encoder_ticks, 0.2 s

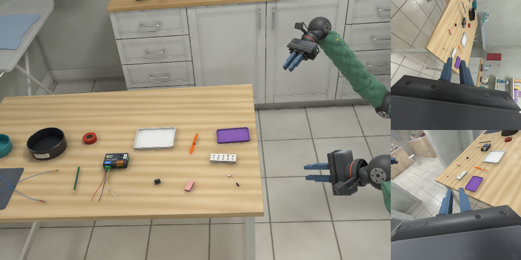R joints 15 40 30 115 -97 85 -19, 682 -556 1041, 73 56 -38, 57 -82 -11, 16. L joints 61 37 -50 120 50 -63 -85, 788 12 1066, 66 -60 -46, 3 -58 81, 18. Torso joints 574. Camera 1120 818 1952, -3 -77 -64, -99 12 -10
2223,2498,2394,3357,947,3015,1834,16,2747,2472,1476,3416,2612,1337,1080,18,574

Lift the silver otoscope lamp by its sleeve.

2237,2512,2362,3343,923,3017,1868,16,2747,2416,1486,3372,2619,1270,1188,18,574
